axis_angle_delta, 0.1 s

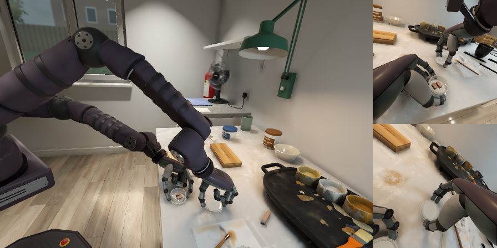R 454 -700 21, 0 0 -100, 70 -71 0, 54, tips 15 6 140, 24 75 140, 6 75 141, -9 33 64, -22 33 57. L 414 -583 13, -52 -56 -64, -73 68 0, 31, tips 15 -9 140, 15 -71 140, 7 -38 66, -9 -36 58, -23 -36 52. Camera 31 -852 458, 78 51 -35, 56 -83 4

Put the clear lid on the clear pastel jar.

right position: -0.5 1.5 2.3; rotation: 0.12 0.12 0.99 0.5; gripper: 3.9; thumb: 0.0 0.4 0.0; index: 0.0 -0.2 0.0; middle: 0.0 -0.2 -0.1; ring: 0.0 0.0 0.0; little: 0.0 0.0 0.1
left position: 0.0 0.0 -0.1; rotation: -0.53 -0.83 0.17 0.1; gripper: 1.5; thumb: -0.1 -1.9 -0.2; index: 0.1 1.9 -0.5; middle: 0.0 0.0 0.0; ring: 0.0 0.1 0.1; little: 0.0 0.0 0.0
